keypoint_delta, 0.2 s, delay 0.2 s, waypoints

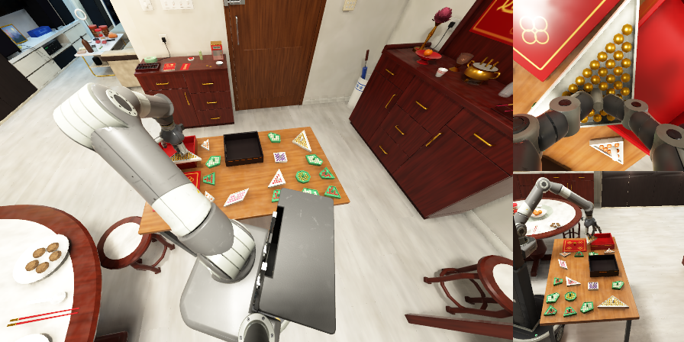R -408 673 631, -7 100 6, -77 -9 63, 7, tips 0 -17 176, 30 97 175, 0 13 178, -30 97 175. Base. Head -76 53. Camera 812, 0 80 60, 100 0 0

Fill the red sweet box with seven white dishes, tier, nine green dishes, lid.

R430523533493499505504500497t500514494i500498501m500480491r500498501 B501500500
